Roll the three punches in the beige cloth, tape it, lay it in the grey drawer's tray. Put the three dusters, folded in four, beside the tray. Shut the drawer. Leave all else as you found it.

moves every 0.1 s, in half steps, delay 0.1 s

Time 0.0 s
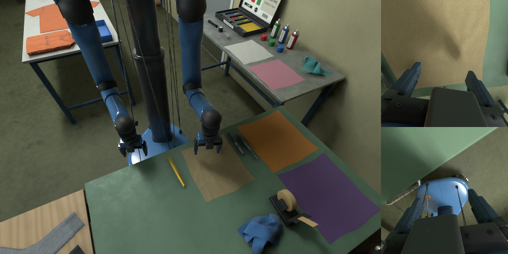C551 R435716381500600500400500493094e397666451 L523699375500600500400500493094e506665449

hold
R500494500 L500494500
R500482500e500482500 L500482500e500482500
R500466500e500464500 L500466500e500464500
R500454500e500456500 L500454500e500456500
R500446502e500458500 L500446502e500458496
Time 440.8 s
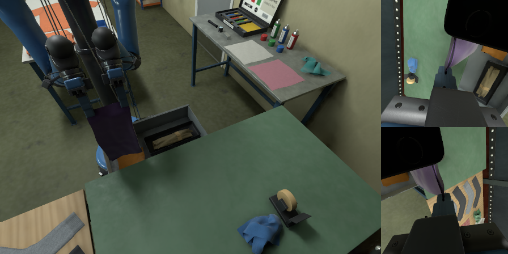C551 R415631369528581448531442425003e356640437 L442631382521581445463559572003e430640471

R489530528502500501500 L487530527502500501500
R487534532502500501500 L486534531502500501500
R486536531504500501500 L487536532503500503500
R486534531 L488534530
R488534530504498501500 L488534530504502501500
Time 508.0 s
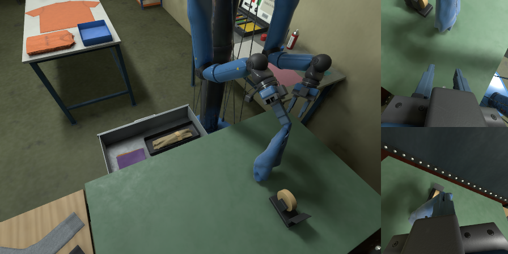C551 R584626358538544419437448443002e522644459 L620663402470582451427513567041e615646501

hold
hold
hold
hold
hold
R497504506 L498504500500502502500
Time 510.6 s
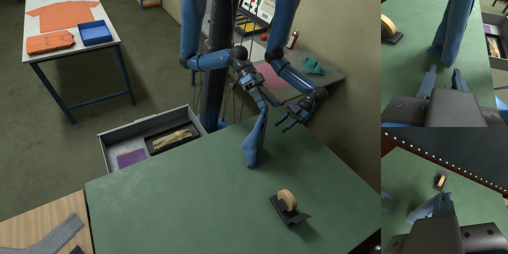C551 R573634385538544419437448443002e501645482 L608681396427551454450506586035e618645496

hold
hold
R500498500
hold
hold
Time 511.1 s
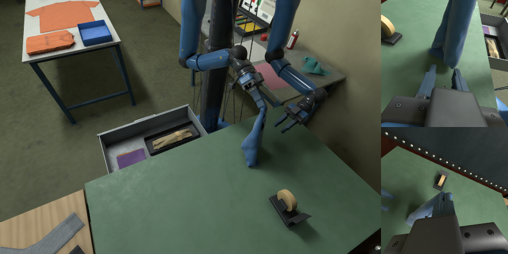C551 R573634385538544419437448443002e500645483 L608682396426550455450505587035e618645495

hold
hold
hold
hold
hold
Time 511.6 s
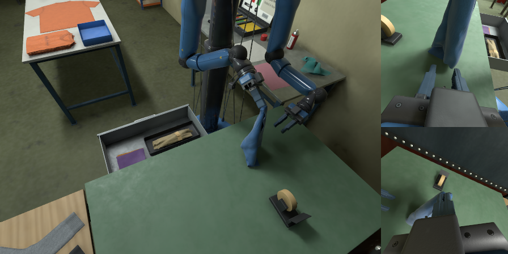C551 R573634385538544419437448443002e500645483 L608682396426550455450505587035e618645495

hold
hold
hold
hold
hold
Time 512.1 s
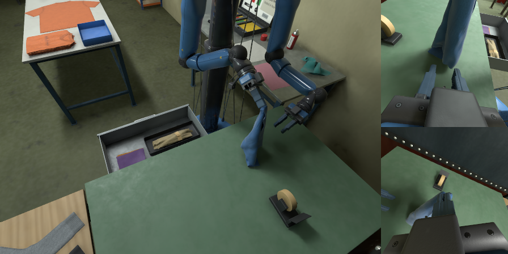C551 R573634385538544419437448443002e500645483 L608682396426550455450505587035e618645495

hold
hold
hold
hold
hold
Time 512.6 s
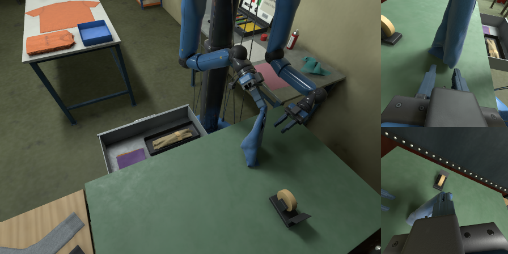C551 R573634385538544419437448443002e500645483 L608682396426550455450505587035e618645495

hold
hold
hold
R493502493 L500498502502500498500
R485506483 L498494502505498495500
R475510471 L495492503507498493500
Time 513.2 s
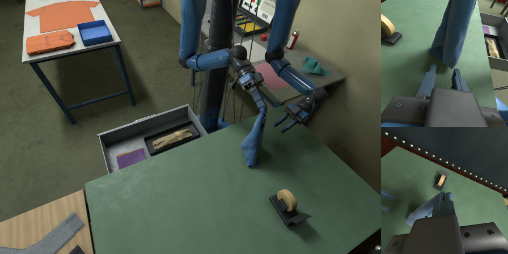C551 R572634385538544419437448442002e500645483 L608682396426550455450505587035e618645495

R468512463 L495490503507498493500
R465512461 L495490503510498492500
R465512461502502500500 L495490503510498492500
R467514459 L495488503510496492500
R469520461502500500500 L497488504510496492500
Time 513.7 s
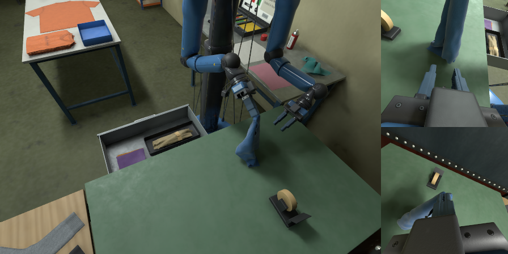C551 R564637375537545419436449442002e503645484 L607679397431559458448502586035e617645496

R470524464502500500500 L495490503510498492500
R472526464504500503500 L493490503510498492500
R473528462 L492492500510496492500
R471528462504500501500 L488496498510494492500
R470528464 L487498495508494491500
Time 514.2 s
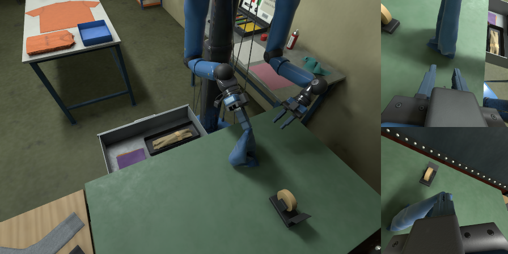C551 R556644365537547420437449441002e507645481 L605677398438568461445498584035e617645496

R472528464502500502500 L489500496508496491500
R474530465504500503500 L489498496508496491500
R474530465504502503500 L487498495508494491500
R476534467504500503500 L487498495508494491500
R477536469504498503500 L488498498508494491500
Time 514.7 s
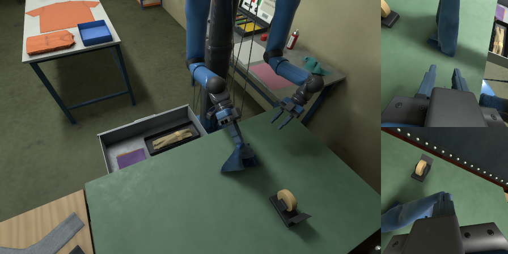C551 R548652355536550421438450440002e510646475 L602676397446576464441496581035e616645495

R477540469503500505500 L488498498508494491500
R479540470503500505500 L489498496508494491500
R481538470503500505500 L487498495508496491500
R479538470503500505500 L487498495508496491500
R479538470506498503500 L488498498508494489500
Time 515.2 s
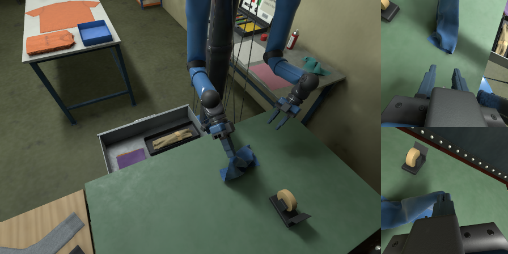C551 R543663346535554423440450437002e511646469 L598676396455583467436496577035e615645492

R477538469506498503500 L488498498508494489500
R479540472503500505500 L489496496508494491500
R483542474503500505500 L489496496508494491500
R484544475505498505500 L486498497508494491500
R484546475505498505500 L488498498508496491500
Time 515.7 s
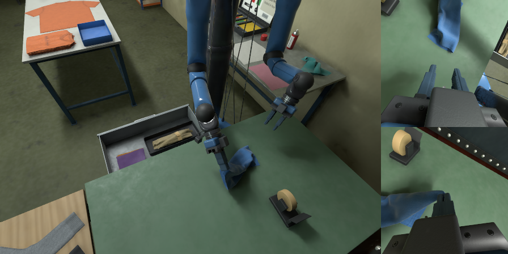C551 R537674338534558426442451435002e512645461 L595675394464589471432496573035e614644488

R484546477505498505500 L488498498508496491500
R484546477505498507500 L486498497508494491500
R484544477503498507500 L488498498508494491500
R484546477503498505500 L489496496508494491500
R485548481506498503500 L488496498508494491500
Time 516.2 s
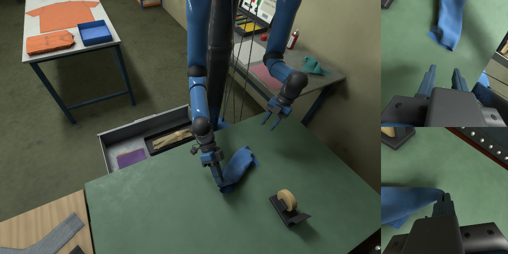C551 R533687331533563429447450431002e511644452 L592675394474594476428497569035e613644484

R488548486506500503500 L488496498508494491500
R492540490506500503500 L490498498507496493500
R495528493 L492498499505498495500
R496514497
hold
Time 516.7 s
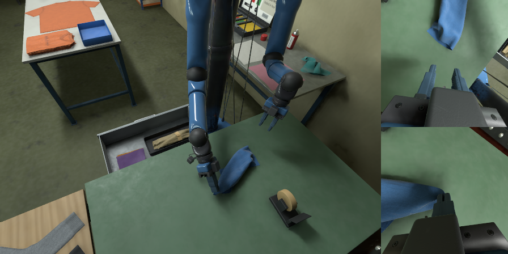C551 R530699327532567433448452429002e511641445 L589674393481597482424498565035e610642479

hold
hold
R502494498504500499500 L491496492500498500500
R505490495507500497500 L480492486500496500500
R507484493509500496500 L470488478500494498500
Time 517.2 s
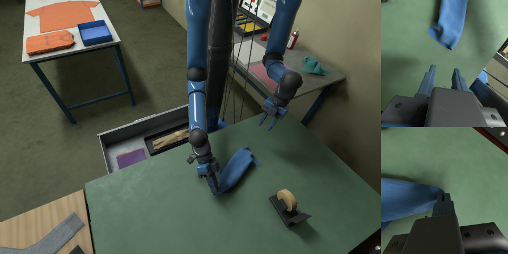C551 R530699327532567433448453428002e511641444 L588674392482597482424498565035e610642478

R509480494513500494500 L462484472500494498500
R510474492514500492500 L457480469500492498500
R510476492514500492500 L457480469500492498500
R512480492514498492500 L459482470500492500500
R512484490514498492500 L459482470500492500500
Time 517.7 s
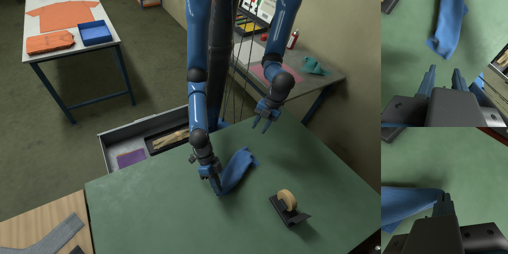C551 R532694325536572441446465424002e511639439 L578670385485597481420499560035e605639470

R514488488514498492500 L459482470498494498500
R514490488514496492500 L459482468498494498500
R514490488514496490500 L457484467500492500500
R514492488514498490500 L457486467500492502497
R514492488514498492500 L457488467500492500500
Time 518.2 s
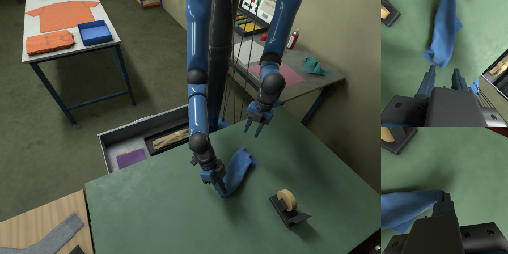C551 R536690322543576452446479419002e511635429 L567665376487597480416500554035e599633460

R516490489514498492500 L460490466500492500500
R517490487514496492500 L460490466500492500500
R515490487512496492500 L460488466498492500500
R514490488512498492500 L458488465498492500500
R514492488514498492500 L459490468500492502500
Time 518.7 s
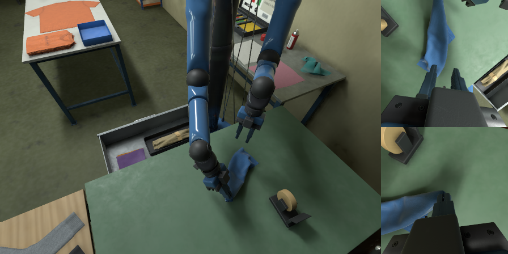C551 R540688318550578463447494416002e511628419 L555662367489597479412500547032e592625451

R512492492511498494500 L468490476500494502500
R509492494507498495500 L477492481500496500500
L487496491
hold
hold
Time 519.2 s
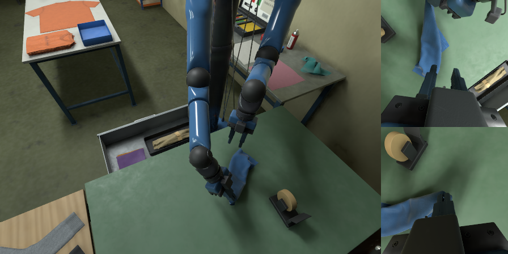C551 R543686316555578470448503415002e511622411 L547661361490597479410500543032e586618445

hold
hold
hold
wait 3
L500500500
Re500508502 L500506500e500506500
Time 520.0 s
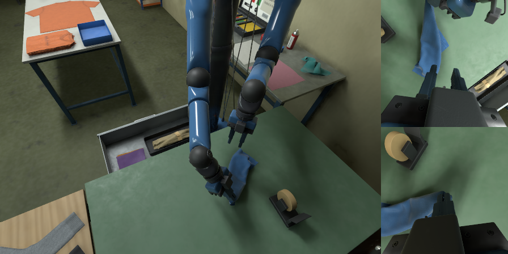C551 R543686316555578470448503415002e511622412 L547661361490597478410500543032e586618445

R500498500e501516504 L500512500e500514500
Re501522504 L502516500e502520502
Re501526504 L500520500e500524500
Re501532504 L500528502e500530500
Re501538504 L500532502e500534500
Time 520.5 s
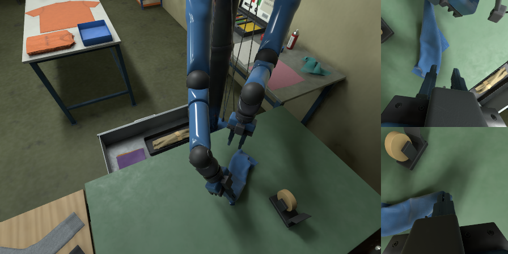C551 R543686316554578470448503415002e511627412 L547664361490597478410500543032e586622445

R500496500e501540504 L500534500e500538500
Re500542502 L500536500e500540500
Re500542502 L500538500e500542500
Re500542500 L500540500e500542500
Re500540498 L500542500e500542500
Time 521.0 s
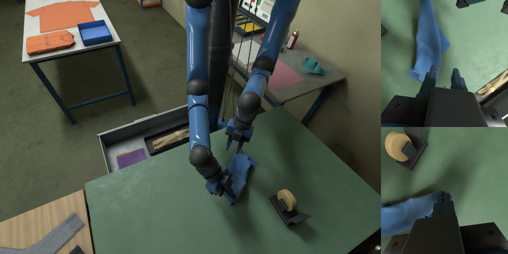C551 R543686316554578470448503415002e511638414 L547675361490597478410500543032e586632445

Re500538498 L500540500e500542500
Re501538496 L500538500e500542500
R500500500e501534496 L500536500e500540500
Re501530496 L500534500e500536502
Re501526496 L500530502e500532502
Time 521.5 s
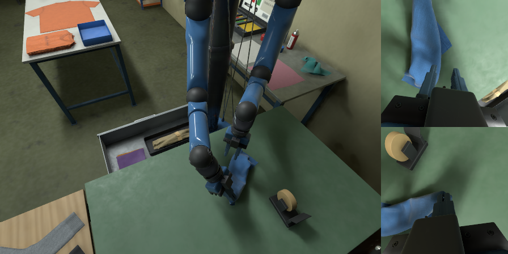C551 R543686316554578470448503415002e511649413 L547686361490597478410500543032e586644445

Re501522496 L500526502e500528502
Re501518496 L500520500e500522500
R500500502 L500516500e500516500
L500510500
hold
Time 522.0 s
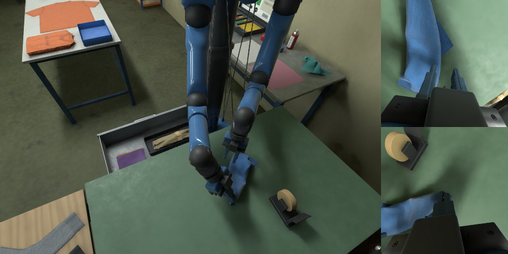C551 R543686316554578470448503415002e511655412 L547692361490597478410500543032e586650445

hold
hold
L496504497498498502500
L491508492
L486512487498498502500
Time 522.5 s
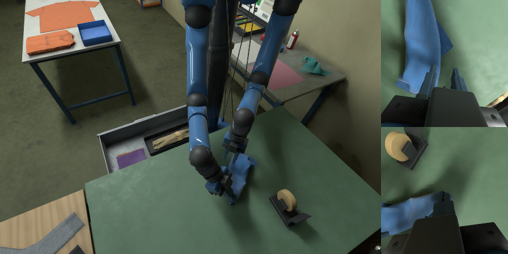C551 R543686316554578470448503415002e511655412 L547694360489597477409500542032e586651445

L481512482496498501497
R500500500 L479512482496496501500
L481514482496496501500
L481514482496496501500
L481514482496498501500
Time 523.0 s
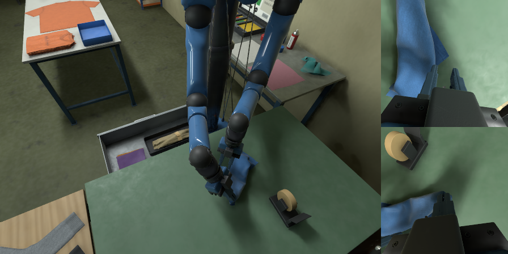C551 R543686316554578470448503415002e511655412 L542697355489596474408500540029e584647442

L483516483495498503500
L485518483
L490522486
L496524487
L500526488
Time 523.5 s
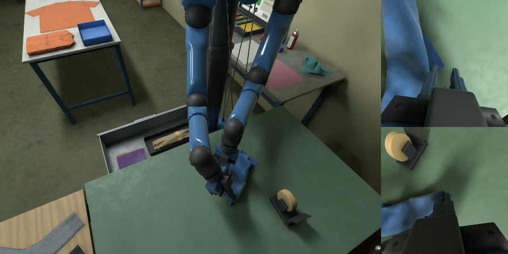C551 R543686316554578470448503415002e511655412 L538703351488595472408500538029e581642439

L503522486498498500500
L512514488
L522506490
L524504492
L517502495
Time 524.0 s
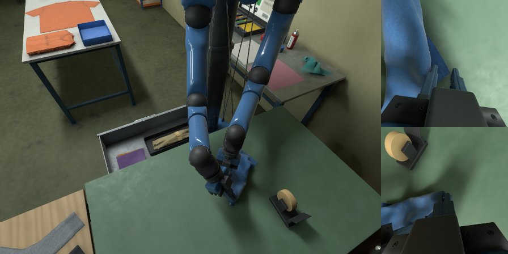C551 R543686316555578470448503415002e511655412 L541707348489595471407500537029e581638436

L509500498
hold
hold
hold
L500500500
L502502498
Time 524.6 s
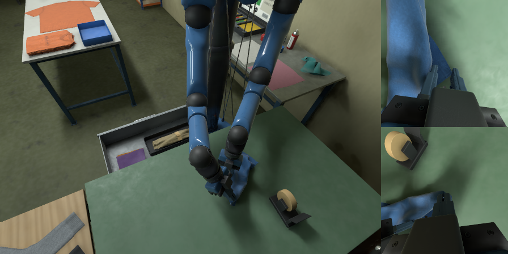C551 R543686316555578470448503415002e511655412 L542707347488595471407500538029e582638436

L505506497
L505506495
L505506497
hold
L502500498
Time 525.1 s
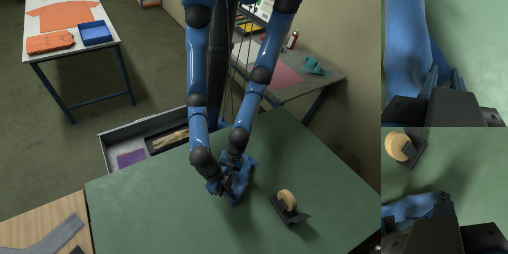C551 R543686316554578470448503415002e511655412 L544709346489595471407500537029e583637434

L500500500500500500497
hold
hold
L500498500500500500509
hold
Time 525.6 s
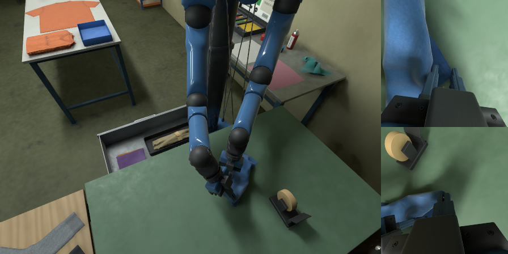C551 R543686316554578470448503415002e511655412 L544709346489595471407500537026e582636434

hold
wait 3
L500500500
L500502500
L500504500
hold
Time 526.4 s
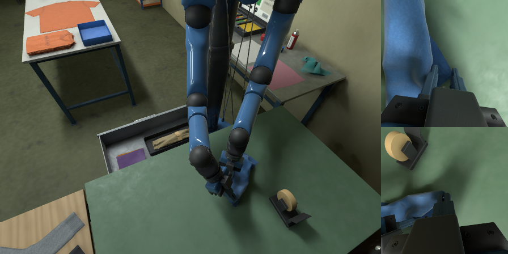C551 R543686316554578470448503415002e511655412 L544709346488595471407500537028e582636434

hold
L500504500
L500504500500500500495
hold
L500506500
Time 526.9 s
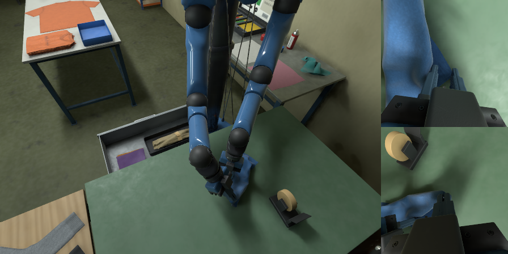C551 R543686316554578470448503415002e511655412 L543709346488595471407500537028e582635434

hold
hold
L502504502
L502506502502500500497
hold
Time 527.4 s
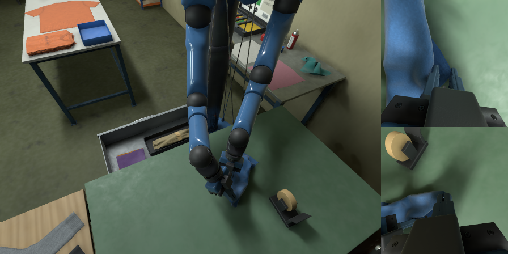C551 R543686316554578470448503415002e511655412 L543709345488595471407500537023e582635433

hold
hold
L500506502500500500496
hold
hold
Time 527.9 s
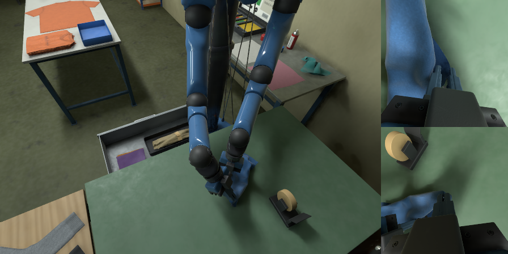C551 R543686316554578470448503415002e511655412 L543709345488595471407500537016e582635433

hold
L502506502500500500496
hold
hold
hold
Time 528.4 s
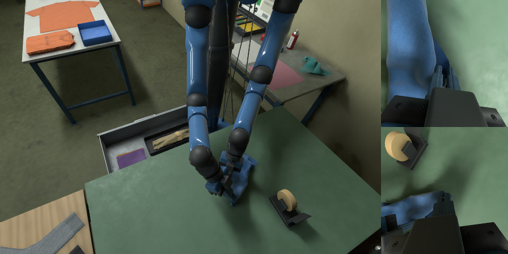C551 R543686316554578470448503415002e511655412 L543709345488595471407500537013e582635433

L500506502500500498497
hold
hold
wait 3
L502506502502500500495
L502506502502500500495
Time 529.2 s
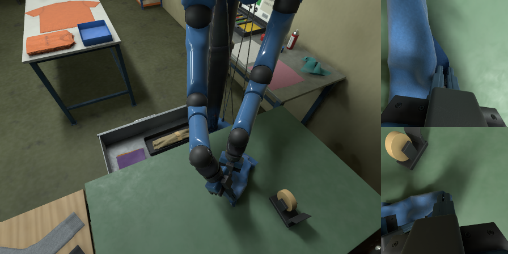C551 R543686316554578470448503415002e511655412 L543709345489595471407501537009e582635433

L500506500500500500495
hold
L502506502
hold
hold
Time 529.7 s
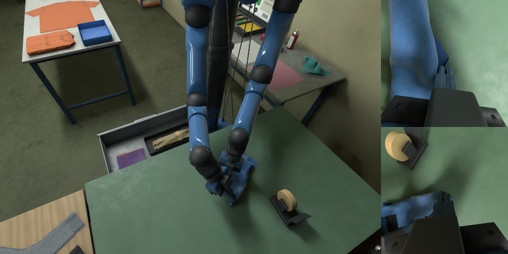C551 R543686316554578470448503415002e511655412 L543709345489595471407500537002e582634433

hold
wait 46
R500496500 L502504502
R500488500e500488498 L502494502e500488500
R500474500e500472498 L502478502e500472500
R500458500e500460498 L500460500e502462500
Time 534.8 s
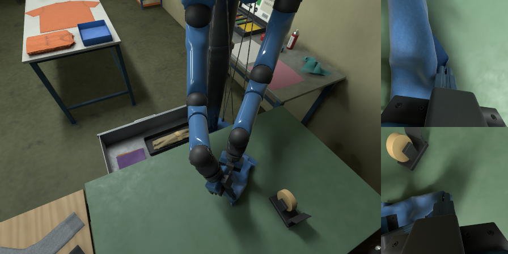C551 R543684316555578470448503415002e511654412 L544708345489595471407500537002e582634433

R500448502e500458498 L500450502e502464502
R500446502e500458498 L500446502e503466505
R500454502e500458498 L500454502e502464502
R502462500e500460500 L500460500e502460500
R502464500e500460500 L500462500e500460500
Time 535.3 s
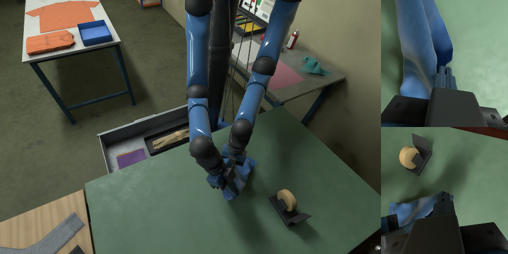C551 R543671316554578470448503415002e511643412 L543695346489595471407500537002e582624434

R500462500e500460500 L500460500e500460500
R500462500e500460500 L500462500e500458498
R500460502e500460500 L500460500e500460498
R500460502e500460500 L500460500e502460500
R500460500e500460500 L500460502e502460500
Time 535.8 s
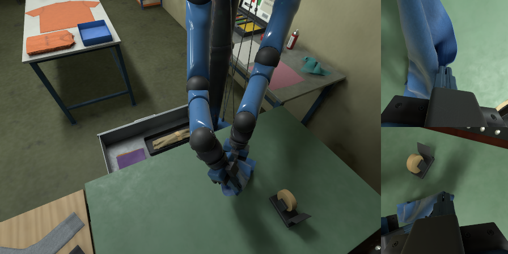C551 R543661316554578470448503415002e511632412 L543684345489595471407500537002e582613434

R500464500e500460500 L500464502e500458498
R500474500e500462502 L500474500e499454496
Re500480502 Le499472496
hold
hold
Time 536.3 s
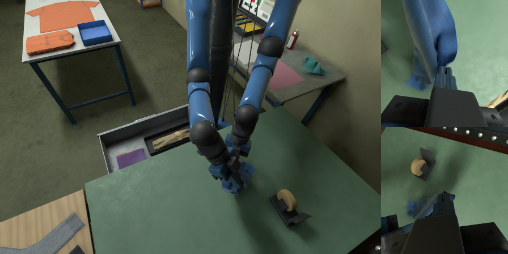C551 R543654316554578470448503415002e511623412 L543678346489595471407500537002e582602433

R500496500
hold
hold
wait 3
R502490500500502500500 L503490505500502502500
R502482502498504500500 L508478512498502502500
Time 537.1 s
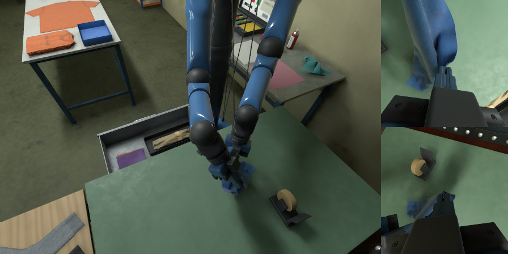C551 R543654316554578470448503415002e511623412 L543678345489595471407500537002e582603433

R503472507496504501500 L513468519496502501500
R504466509496504501500 L514460523493504503500
R505462507496506499500 L516458525493504503500
R503462507494506499500 L516458523495504503500
R501464504494506499500 L516456521495504503500
